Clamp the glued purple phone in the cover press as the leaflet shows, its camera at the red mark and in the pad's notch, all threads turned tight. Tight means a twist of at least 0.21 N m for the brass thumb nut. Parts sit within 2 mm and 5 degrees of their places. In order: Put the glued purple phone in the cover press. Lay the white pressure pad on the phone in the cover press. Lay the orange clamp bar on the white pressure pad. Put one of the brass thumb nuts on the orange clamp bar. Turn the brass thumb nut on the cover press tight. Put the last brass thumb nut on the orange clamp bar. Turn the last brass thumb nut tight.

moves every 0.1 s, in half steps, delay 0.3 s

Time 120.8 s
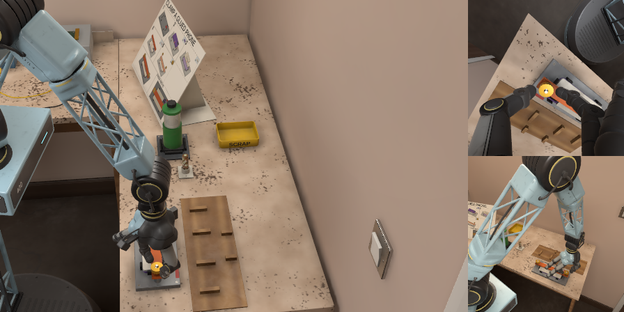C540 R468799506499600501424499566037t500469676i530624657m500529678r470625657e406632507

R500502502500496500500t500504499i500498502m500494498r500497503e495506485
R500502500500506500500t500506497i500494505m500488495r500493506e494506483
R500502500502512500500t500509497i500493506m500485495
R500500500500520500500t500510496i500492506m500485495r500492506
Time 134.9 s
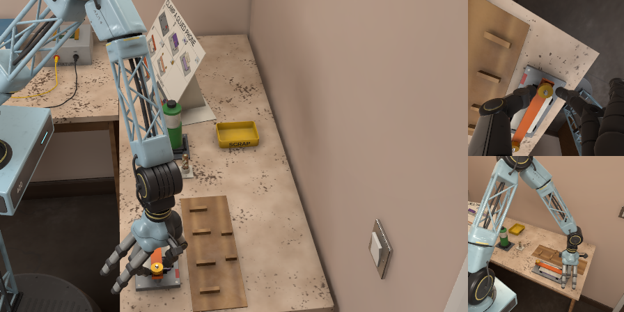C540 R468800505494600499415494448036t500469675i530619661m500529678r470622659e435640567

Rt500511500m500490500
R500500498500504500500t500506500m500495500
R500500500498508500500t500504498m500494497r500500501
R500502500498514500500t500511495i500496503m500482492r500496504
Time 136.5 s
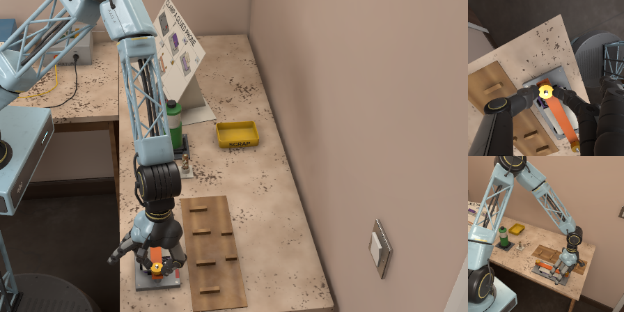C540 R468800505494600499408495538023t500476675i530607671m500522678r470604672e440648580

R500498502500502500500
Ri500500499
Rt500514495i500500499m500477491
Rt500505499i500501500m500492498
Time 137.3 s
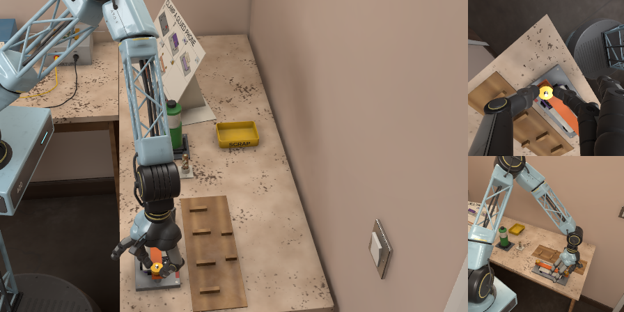C540 R468800505494600499415495552025t500475676i530603673m500523679r470600675e441650582

R500500500506426501500t500497500m500502500
R500502498506408501500t500494500i500507495m500505500r500508495e482472455
R500504500506404501500i500513491r500514491
R498504502506404501500t500497500r500515490
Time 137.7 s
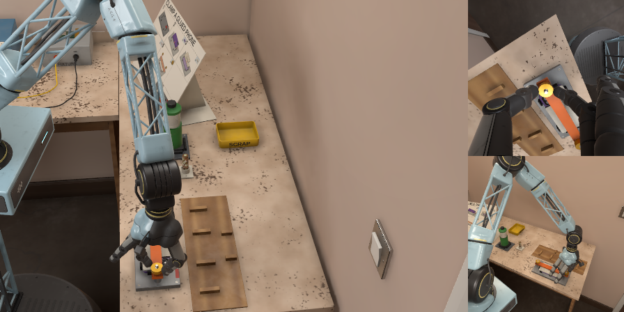C540 R468799505494600499403494525028t500473675i530602674m500525678r470600675e439647579

R500504500506410501500i500512491r500515489
R500502498504442499500i500511491r500513490
Ri500509492
Rr500506495
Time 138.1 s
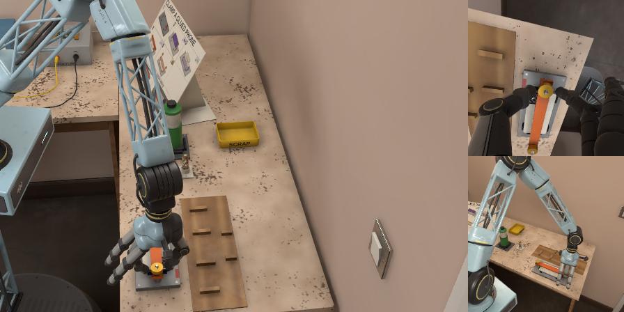C540 R468800505494600499407494464037t500469675i530614666m500529678r470613666e436643571

Ri500503497
hold
R500500500500500500500
Rm500498500
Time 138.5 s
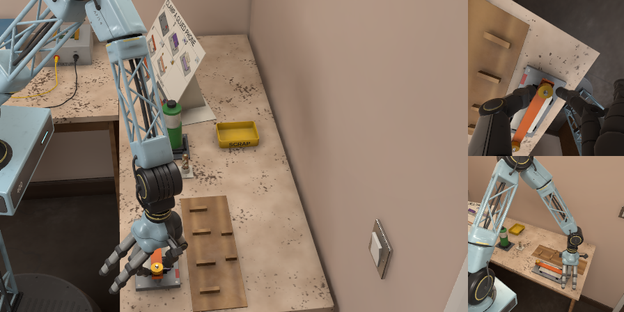C540 R468801505494600500414495448037t500469675i530623658m500529678r470624658e435641567

R502500500t500504500m500495500
R502500502500502500500t500508500m500491500
R502500502500504500500t500511500m500489500
R500500500500504500500t500510501m500499500
R500500500500508500500t500502499i500499502m500492497r500498502
R500500500498514500500t500508495i500496504m500480491r500493506
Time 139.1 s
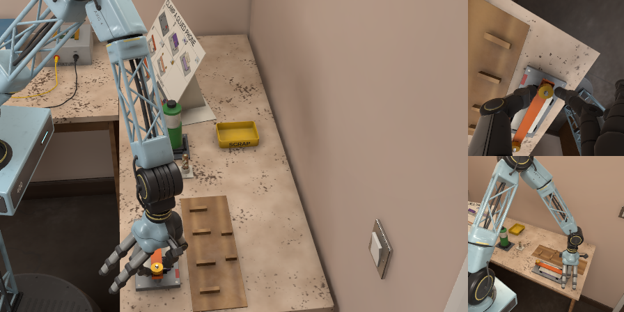C540 R469801505494600500414495449028t500473675i530624657m500525678r470625657e435641567

R500500498498524500500t500515492i500493506m500469486
R500500500498536498500t500516493i500493506r500492506
R500498500498548498500t500518493i500492506m500470487r500492506
R500498502496554501500t500517494i500492506m500470487r500492506
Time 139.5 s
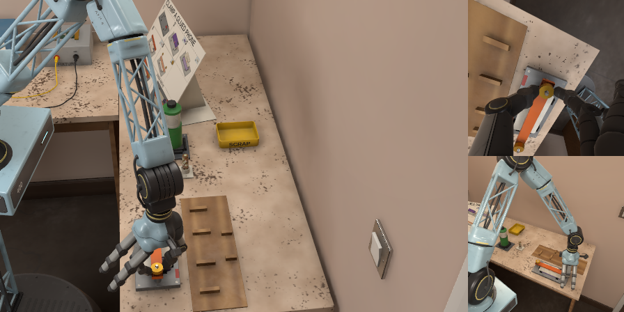C540 R469801505494600500411494454025t500475676i530624658m500524678r470623659e435641568

R502498500496556501500i500492506r500492505
R502498500496556499500i500492505r500492505
R500500500498556498500i500492505r500492505
R501500506498550500500i500492505r500492505
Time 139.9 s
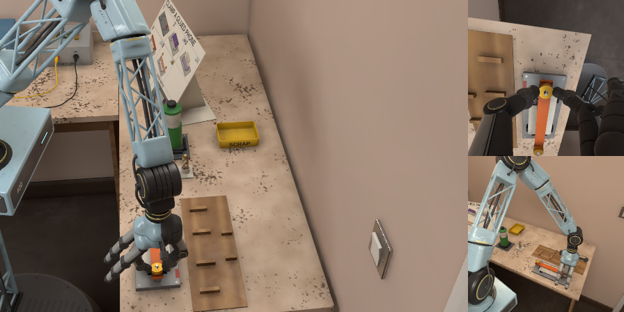C540 R468801505494600499401494490023t500476675i530613666m500522678r470612667e438645574

R503498505498532500500i500492505r500492505
hold
hold
R500498502t500512496i500499500m500477491r500499500
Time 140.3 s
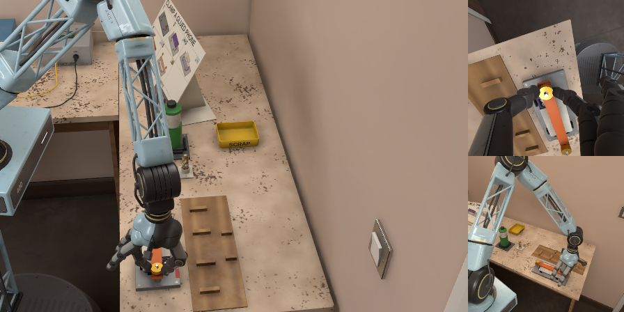C540 R468800505494600499404494527023t500477675i530604672m500522678r470603673e440648579

R500496502t500504499i500501499m500492498r500501499
R502492502t500499500i500502499m500501500r500502499
R502488502t500500499m500499500
R500478502502500498500t500500499m500500499
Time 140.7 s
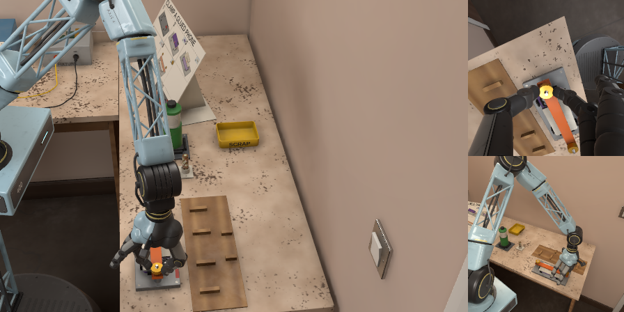C540 R468800505494600499405495529023t500476675i530599675m500522678r470598675e440648579

R498464500501500496500t500499500
R496446499501500494500t500496501i500507496m500504500r500507496
R494430501498500490500i500513491m500503500r500514491e441450511
R491422504494500483500t500493501i500514491m500506500r500515491e416436510
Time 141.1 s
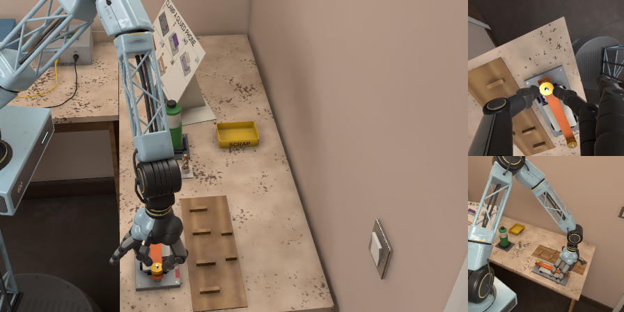C540 R469797505495600500404495529024t500476674i530601674m500523678r470600674e438646580

R485422507493500477500t500490501i500513491m500508501r500514490e392426503
R479430509491500475500t500488500i500512491m500510500r500512490
R479440509491500475500t500487500m500512500r500509492
R481448508489500478500t500487500m500512500r500506495
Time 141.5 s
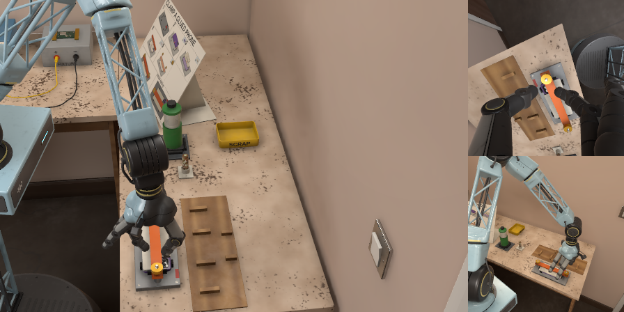C540 R468782506505600497405506529033t500471675i530614666m500527678r470613666e425635581

R481454506490500480500t500487500i500504496m500512500
R483460508490500480500t500487500m500512500
R487470507492500483500t500487500m500512500
R489478504496500489500t500487500i500505496m500512500
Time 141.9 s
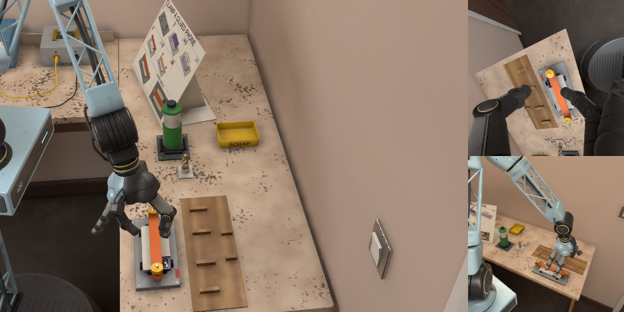C540 R463768507525596489408527528064t500456676i530622660m500542678r470625657e394619577

R496488501t500487500m500512500
R498496500500502498500t500487500i500504496m500512500
Rt500487500i500501499m500512500
R500500500500500500500t500488500m500512500
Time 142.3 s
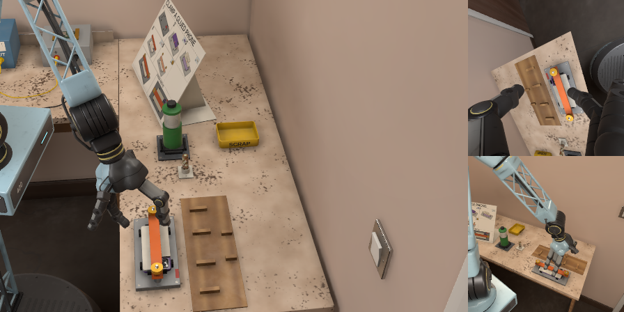C540 R461763508533593486410536526088t500443676i530623659m500555678r470624657e381614572

Rt500487500m500512500
Rt500489500m500512500
Rt500489500m500511499
Rt500487500m500511500
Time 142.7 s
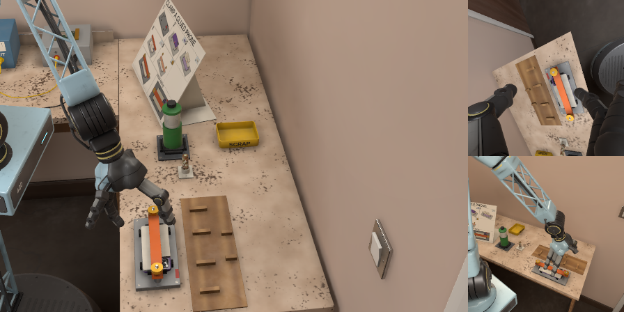C540 R461763508533593485411536527117t500429676i530625656m500569678r470624657e380614571

Rt500486500m500511500
Rt500491500m500509500
hold
Rt500498500
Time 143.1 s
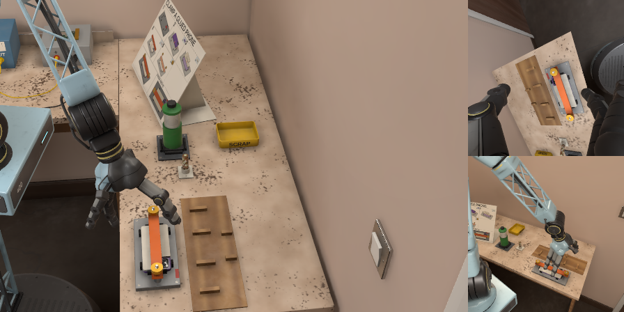C540 R461763508533593485411536527145t500415676i530625657m500584678r470624657e380614571

hold
hold
hold
hold
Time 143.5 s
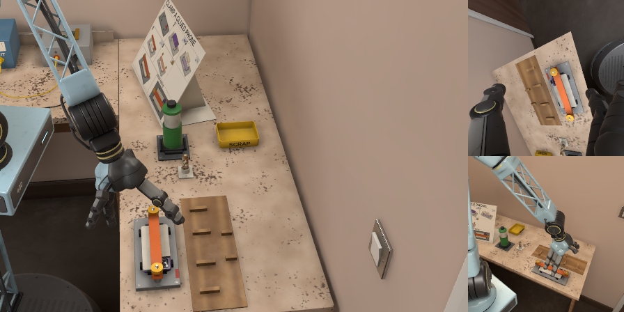C540 R461763508533593485411536527152t500407676i530625657m500591678r470624657e380614571

hold
hold
hold
hold
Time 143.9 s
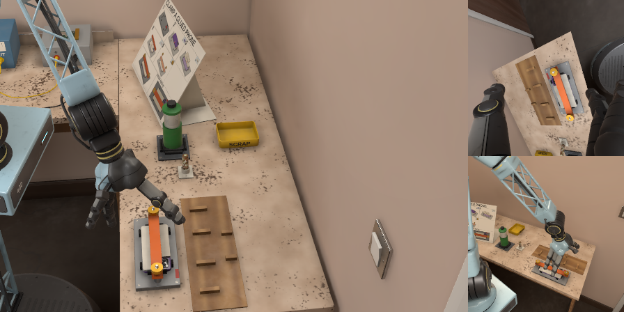C540 R461763508533593485411536527152t500407676i530625657m500590678r470624657e380614571

hold
hold
hold
hold
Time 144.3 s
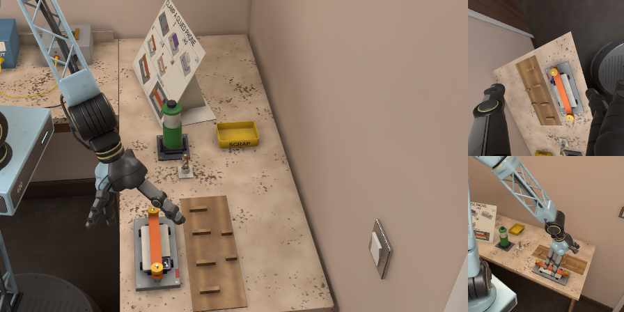C540 R461763508533593485411536527152t500407676i530625657m500590678r470624657e380614571

done
